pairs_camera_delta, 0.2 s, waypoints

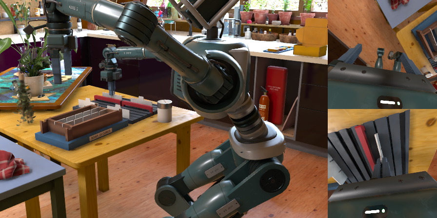R -268 -83 1995, 0 96 29, 57 -24 78, 3. L -293 -99 1124, 0 96 29, 0 -29 96, 110. Base. Camera 564, 0 -96 -29

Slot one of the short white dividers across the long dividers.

R: position x=+0 y=-11 z=-4 rotation rx=+0.1 ry=-0.2 rz=+0.1 grip=-2 | L: position x=+0 y=+0 z=+0 | base forward=+0 left=+0 turn_left=+0.0
